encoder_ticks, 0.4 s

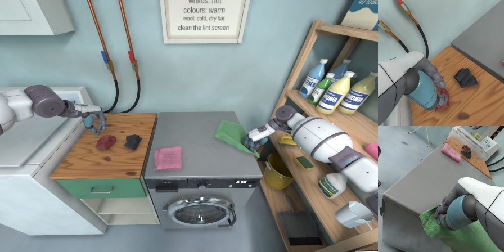R joints 62 47 -47 71 98 -81 -81, 717 -362 874, 0 0 -100, 0 100 0, 0, tips 18 52 153, 31 59 154, 6 61 155. L joints 124 74 -122 106 72 -42 32, 692 431 1047, 1 0 -100, -99 17 -1, 14, tips 21 -41 153, 29 -76 155, 6 -76 155. Torso joints 530. Base. Head 0 40. Camera 161 0 1516, 76 0 -64, 0 -100 0
2758,2588,1508,2850,3168,1127,1129,0,18,52,153,31,59,154,6,61,155,3460,2887,664,3259,2869,1572,2409,14,21,-41,153,29,-76,155,6,-76,155,530,0,0,2048,2048,2504

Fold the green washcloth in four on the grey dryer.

2752,2598,1525,2859,3190,1130,1142,0,24,79,142,28,42,146,7,52,150,3460,2887,664,3259,2869,1572,2409,14,21,-41,153,30,-76,154,6,-76,155,530,0,0,2048,2048,2504
